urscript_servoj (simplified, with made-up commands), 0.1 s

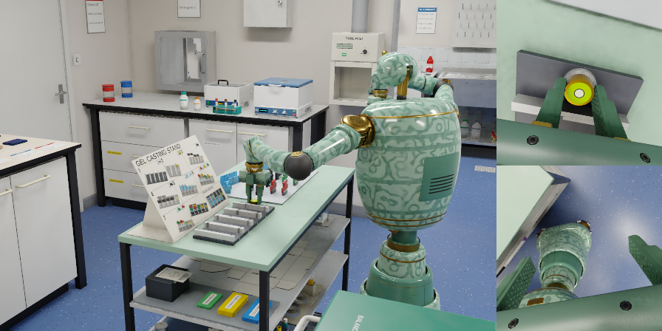R joints 119 51 -89 115 -113 123 -156, 409 -216 237, 0 0 -100, 0 -100 0, 110. L joints 125 115 -121 118 114 -111 -12, 267 532 36, 0 0 -100, -81 -59 0, 31. Torso joints 329. Base. Camera -1421 1541 741, 83 -48 -28, -50 -86 0
right: servoj([2.0683, 0.8825, -1.5614, 2.0148, -1.9755, 2.1532, -2.7281])
right: rq_move(0)
left: servoj([2.1845, 2.0016, -2.1056, 2.0610, 1.9857, -1.9338, -0.2052])
left: rq_move(184)
set_torso([0.329])
set_base([0.000, 0.000, 0.0000])

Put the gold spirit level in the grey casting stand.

left: servoj([2.1841, 1.9998, -2.1039, 2.0601, 1.9882, -1.9353, -0.2041])
left: rq_move(149)
